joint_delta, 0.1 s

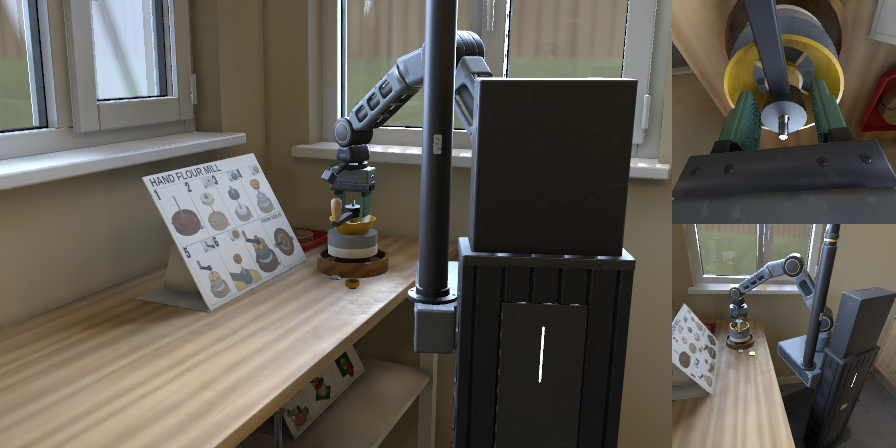R joints -48 29 97 0 53 -116, 382 353 923, 0 0 -100, 28 96 0, 50. Torso joints 463. Base. Camera -1286 193 1274, 97 12 -22, 12 -99 0

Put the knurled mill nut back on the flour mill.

R501485495500520499500 B500500500
